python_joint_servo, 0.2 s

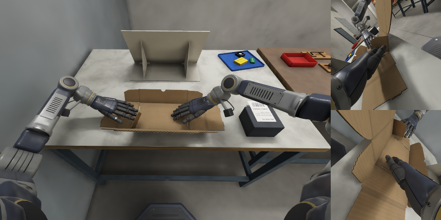R joints 42 86 -107 76 125 -54 -68, 510 -140 772, 0 -4 -100, 6 100 -4, 31, tips 56 104 74, 27 143 97, 4 155 99, -18 145 97, -39 122 87. L joints 47 59 -63 58 102 -96 -91, 501 224 782, -4 -25 -97, 13 96 -25, 29, tips 56 -104 74, 27 -143 97, 5 -153 102, -18 -146 97, -40 -123 86. Torso joints 469. Base. Head 0 50. Camera 110 1 1326, 64 0 -77, 0 -100 0
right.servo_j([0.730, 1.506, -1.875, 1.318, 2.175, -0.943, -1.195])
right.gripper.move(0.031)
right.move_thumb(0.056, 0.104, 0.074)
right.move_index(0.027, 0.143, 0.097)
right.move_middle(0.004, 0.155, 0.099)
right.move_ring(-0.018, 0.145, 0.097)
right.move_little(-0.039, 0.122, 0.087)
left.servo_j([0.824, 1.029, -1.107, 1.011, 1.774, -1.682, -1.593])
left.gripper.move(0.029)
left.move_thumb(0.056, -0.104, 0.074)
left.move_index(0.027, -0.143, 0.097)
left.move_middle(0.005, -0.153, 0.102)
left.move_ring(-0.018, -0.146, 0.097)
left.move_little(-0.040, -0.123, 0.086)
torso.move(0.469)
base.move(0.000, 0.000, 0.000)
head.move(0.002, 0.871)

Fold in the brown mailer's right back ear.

right.servo_j([0.710, 1.514, -1.895, 1.312, 2.158, -0.942, -1.172])
right.gripper.move(0.016)
right.move_index(0.027, 0.144, 0.097)
right.move_middle(0.003, 0.144, 0.112)
right.move_ring(-0.018, 0.145, 0.098)
right.move_little(-0.040, 0.123, 0.085)
left.servo_j([0.748, 1.068, -1.143, 1.000, 1.770, -1.677, -1.601])
left.move_index(0.027, -0.143, 0.098)
left.move_middle(0.004, -0.154, 0.102)
left.move_ring(-0.018, -0.145, 0.098)
left.move_little(-0.040, -0.123, 0.085)
torso.move(0.470)
